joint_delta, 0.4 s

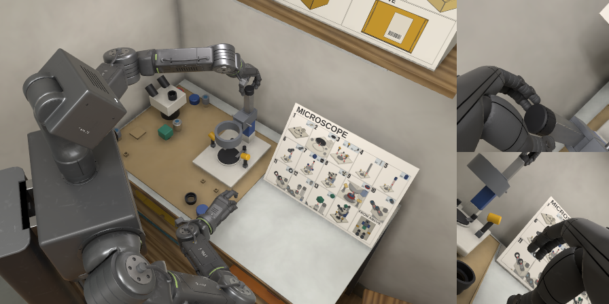R joints 41 7 -113 85 -50 -65 109, 397 142 88, 58 32 -75, 62 42 66, 55, tips 13 6 104, 20 73 105, 5 73 106, -8 34 55, -18 32 50. L joints 44 63 -44 93 44 -68 48, 572 426 273, 0 1 -100, -92 -39 -1, 40, tips 13 -14 104, 20 -66 105, 5 -66 105, -8 -33 56, -18 -33 50. Torso joints 857. Base. Camera 149 -554 1278, 21 59 -78, 94 -34 0

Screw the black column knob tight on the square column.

R501500500503501499498501t500500500i500500500m500500500l500500499 L530476470502438412648492t500495500i500505500m500505500r500500500l500500499 T499 B500500500
